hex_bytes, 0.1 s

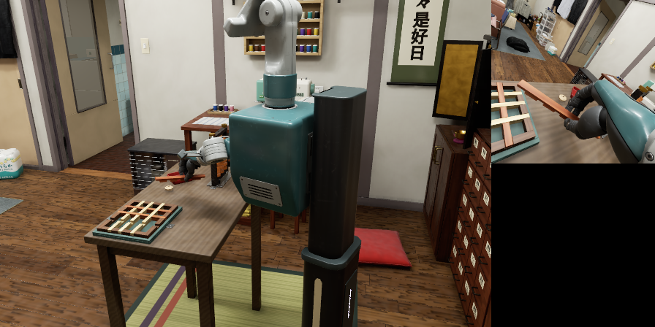R -225 549 1342, -32 92 24, -44 -37 82, 8, tips 15 36 125, 24 59 125, 6 59 125, -10 43 56, -22 42 51. Base. Camera 1440, -1 35 94, 100 2 0

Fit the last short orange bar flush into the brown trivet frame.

9307A48558697F88ECFFF800800800800800800800800800800800800800800800800800800
